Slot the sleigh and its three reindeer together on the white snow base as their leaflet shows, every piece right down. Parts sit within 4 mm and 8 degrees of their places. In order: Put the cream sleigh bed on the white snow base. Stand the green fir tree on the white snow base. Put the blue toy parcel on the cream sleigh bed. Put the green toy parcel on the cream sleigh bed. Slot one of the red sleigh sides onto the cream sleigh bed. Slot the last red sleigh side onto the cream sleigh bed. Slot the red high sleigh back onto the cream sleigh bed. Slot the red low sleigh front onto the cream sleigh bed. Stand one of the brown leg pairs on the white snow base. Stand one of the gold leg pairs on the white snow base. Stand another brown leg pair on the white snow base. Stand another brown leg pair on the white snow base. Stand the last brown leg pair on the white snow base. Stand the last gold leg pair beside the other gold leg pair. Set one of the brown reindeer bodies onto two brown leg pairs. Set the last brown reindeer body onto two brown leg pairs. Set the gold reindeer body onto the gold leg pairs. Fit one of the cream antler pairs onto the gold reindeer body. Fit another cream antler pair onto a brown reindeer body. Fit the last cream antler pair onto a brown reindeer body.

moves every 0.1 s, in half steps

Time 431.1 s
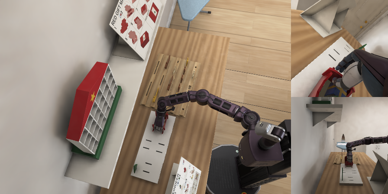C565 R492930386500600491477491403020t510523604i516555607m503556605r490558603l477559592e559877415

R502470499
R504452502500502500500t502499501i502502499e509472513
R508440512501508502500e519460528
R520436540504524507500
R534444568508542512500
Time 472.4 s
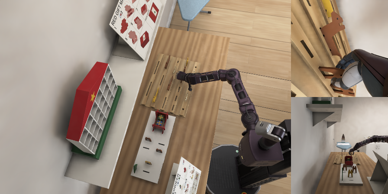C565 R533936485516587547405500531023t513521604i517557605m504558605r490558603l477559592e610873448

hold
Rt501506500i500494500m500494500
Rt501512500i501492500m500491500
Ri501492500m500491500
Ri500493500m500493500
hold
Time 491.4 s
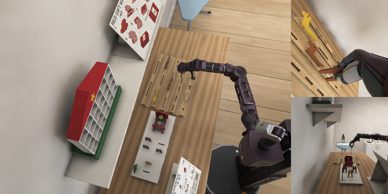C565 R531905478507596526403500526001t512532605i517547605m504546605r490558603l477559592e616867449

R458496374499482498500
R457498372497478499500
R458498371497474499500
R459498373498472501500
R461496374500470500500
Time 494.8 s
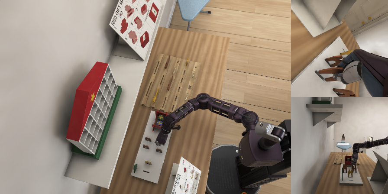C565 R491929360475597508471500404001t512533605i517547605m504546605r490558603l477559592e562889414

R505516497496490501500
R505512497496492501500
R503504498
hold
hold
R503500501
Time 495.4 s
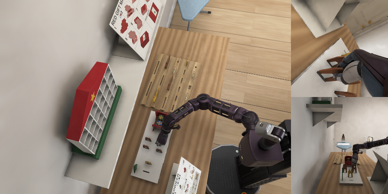C565 R491931359474597504476498403001t512533605i517547605m504546605r490558603l477559592e562891414

hold
hold
R502498499503498501500
hold
R501498497500500500500
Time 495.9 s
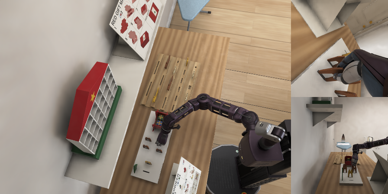C565 R491932360474597505477499403001t512533605i517547605m504546605r490558603l477559592e562891414

hold
hold
R502500499
hold
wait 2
R502498496498502501500
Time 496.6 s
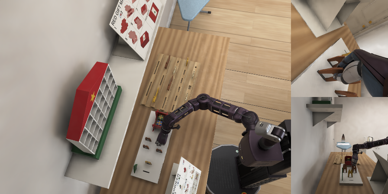C565 R491932360474597504476498403001t512533605i517547605m504546605r490558603l477559592e562891414

R502500496
R503502498
hold
R502502499
R502504499
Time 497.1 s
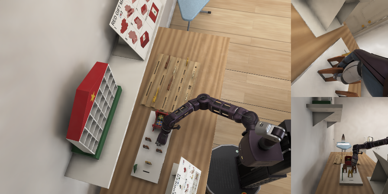C565 R491932360474597504476497403001t512533605i517547605m504546605r490558603l477559592e563892414

R503506498
R503506498
R502508499
R501508497
R501508497
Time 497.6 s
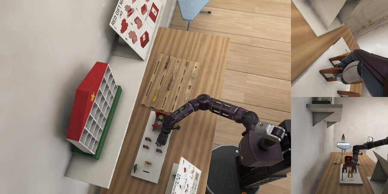C565 R491935360474597504476497403001t512533605i517547605m504546605r490558603l477559592e563893414

R503506498
R503504498
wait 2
R502500499
Rt498493500i500506500m500507500
Rt497484498i499508500m501508499
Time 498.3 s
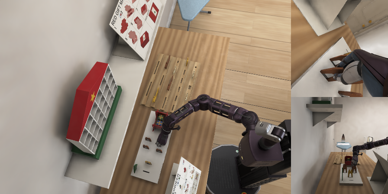C565 R491936360474597504476497403006t511530604i516549605m504549605r490558603l477559592e563893414

Rt498485498i498508500m501508499
Rt498487499i500509500m500509500
Rt499499501i501504500m499504501
Rt499504501i502501500m499501501
hold
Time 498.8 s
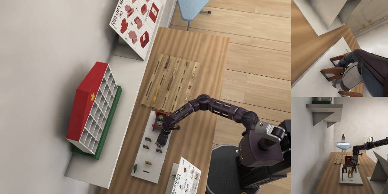C565 R491936360474597504476497403025t508520604i517557605m504557605r490558603l477559592e563893414

Rt500504500
hold
hold
R502484499t504499501
R502468499
R503450505500502500500
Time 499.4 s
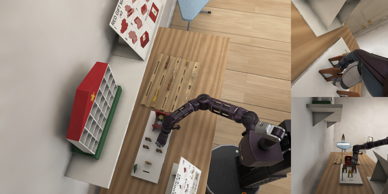C565 R491933360474597504476497403023t511522605i517557605m504557605r490558603l477559592e563892414

R510442518500506500500t501500500
R522446553501516502500e530468552
R533460591502526503500e556470575
R542470614503532505500e573474583
R544476622503536505500e583476579
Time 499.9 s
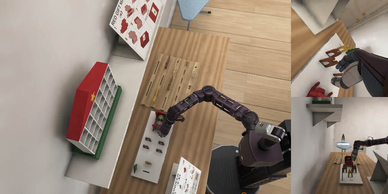C565 R497921377473596510460498408023t512522605i517557605m504557605r490558603l477559592e573885428

R544480622503536505500
R542480619502536503500
R543480623504536502500
R543482623505538504500
R543482623505538504500
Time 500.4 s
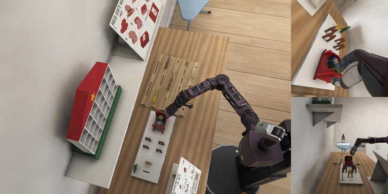C565 R508916409474594521433498426023t512522605i517557605m504557605r490558603l477559592e594878443

R540482620505536504500
R540480616507534503500
R536482603506530501500
R529486582504524502500
R519492560503518501500
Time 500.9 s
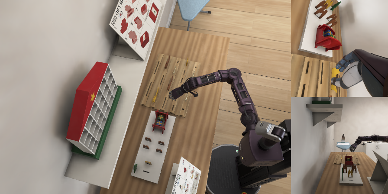C565 R517912437479593531415498447023t512522605i517557605m504557605r490558603l477559592e611870448

R511496531503510501500
hold
hold
hold
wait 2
R498500497
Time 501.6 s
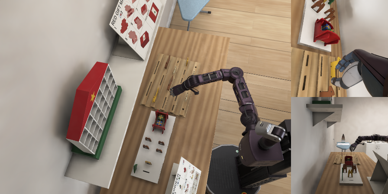C565 R519912441480592533413499451023t512522605i517557605m504557605r490558603l477559592e613869448

hold
hold
hold
R501500497
R501508497e500508500
R501522497e500522500
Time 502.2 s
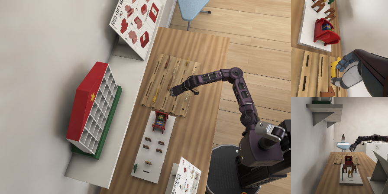C565 R519913441480592533413499451023t512522605i517557605m504557605r490558603l477559592e612870448

R502538499e500536500
R500550500e500544500
R499552498e500544500
R501546497e500542500
R501540497e500542500
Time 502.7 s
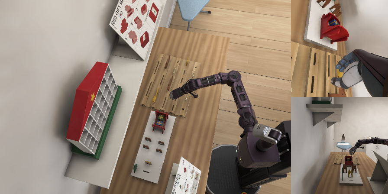C565 R518925441480592533413499451023t512522605i517557605m504557605r490558603l477559592e612880448

R502540499e500542500
R501538497e500542500
R501540497e500542500
R501540497e500542500
R501534497e500540500
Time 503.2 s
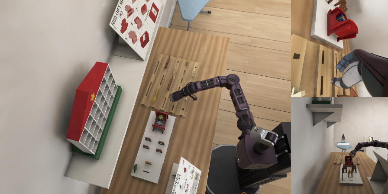C565 R519936441480592533413499451023t512522605i517557605m504557605r490558603l477559592e612891448

R502522499e500534500
hold
hold
hold
hold
hold
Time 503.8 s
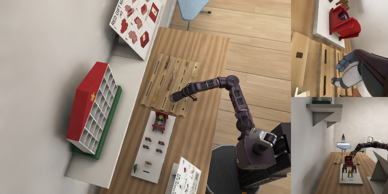C565 R519937441480592533413499451023t512522605i517557605m504557605r490558603l477559592e612895448

R501478502500502500500
R501456509500504500500
R500440536502510499500
R495438567503518501500
R485450595504524502500
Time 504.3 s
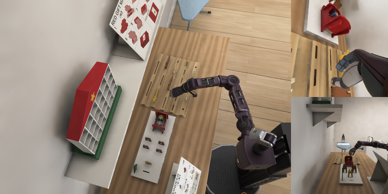C565 R518927449482592535410499457023t512522605i517557605m504557605r490558603l477559592e612894448

R478468614506530501500
R478488624506532501500
R483498628507534500500
R497502628507534500500e457504490
R515504625507536500500
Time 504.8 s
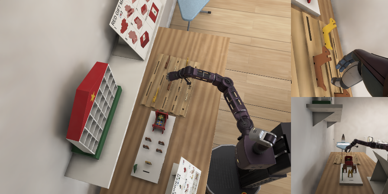C565 R515924480493591541401500483023t512522605i517557605m504557605r490558603l477559592e601897446

R541504617508536502500
R563504610510536500500
R582502604509534499500
R592504592507532500500
R591504583507530500500
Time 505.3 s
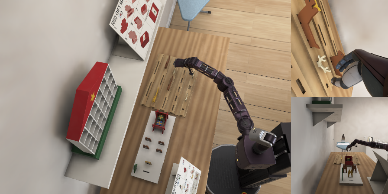C565 R531925508506589546401500513023t512522605i517557605m504557605r490558603l477559592e604895446

R583502576506530498500
R561500565505524497500
R541502550503518498500
R520502525502510499500
R507500507
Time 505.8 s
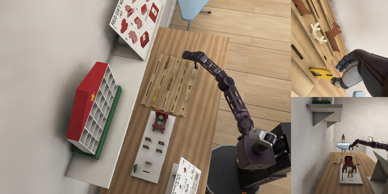C565 R546926523516587546405500531023t512522605i517557605m504557605r490558603l477559592e603895446

hold
hold
hold
R502522496
R503544498
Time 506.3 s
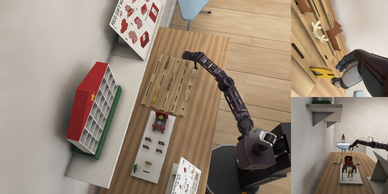C565 R546929523516587547405501532023t512522605i517557605m504557605r490558603l477559592e603895446

R503550498
R501544497
R501526494
hold
hold
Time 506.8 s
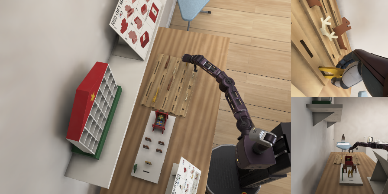C565 R546936523516587547405501532023t512522605i517557605m504557605r490558603l477559592e605898447

R501498497
hold
hold
Rt501511500i501492500m499491501
hold
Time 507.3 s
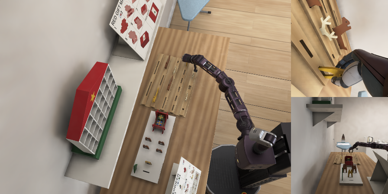C565 R546936524516587547405501532014t513526605i518553606m503553606r490558603l477559592e604898447

Ri500492500m500490500
Ri499494500
Rt500502500
Rt500504499m500496498
Rt500506498i500497499m500496497
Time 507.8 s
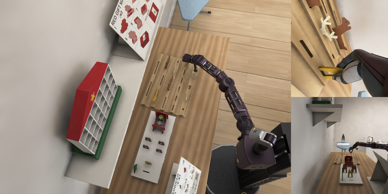C565 R546936524516587547405501532003t513531605i517547606m503546606r490558603l477559592e604898447

Rt499508497i500496498m500495496
Rt499509496i501497498
Rt499511496i501497498m501495497
Rt500513495i500496498
hold
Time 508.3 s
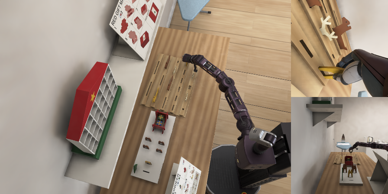C565 R546936524516587547405501532002t513532604i519547605m504546605r490558603l477559592e604898447

hold
R501486497
R501474497
R501462494
R501452494
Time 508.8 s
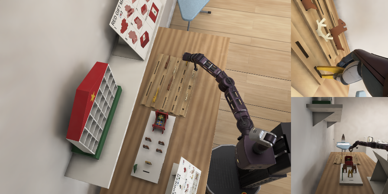C565 R546931523516587547405501532001t513533604i518547605m504546605r490558603l477559592e604897447

R498430489
R493412478500496500500
R481408447501490502500
R471418415502482499500
R463442389502478499500
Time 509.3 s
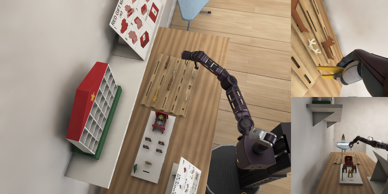C565 R541910511512586549403500523001t513533604i518547605m504546605r490558603l477559592e607892447

R460466380500474500500
R455484373497472499500
R452492373497472499500
R450496370497472499500
R453496370498472501500
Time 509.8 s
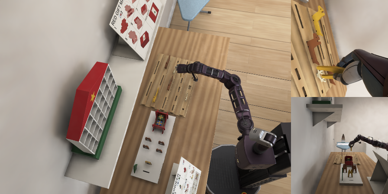C565 R529906480500586550400500500001t513533604i518547605m504546605r490558603l477559592e613892448

R453496370497472499500
R453496370497472499500e467504494
R451496371497472499500
R453496370499472498500
R453496370500472500500
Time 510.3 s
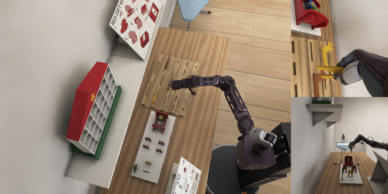C565 R517905448489587549403501476001t513533604i518547605m504546605r490558603l477559592e604894447

R453494375500472500500
R453494375497472499500
R453494375497472499500
R453494375500474500500
R455492373500474500500
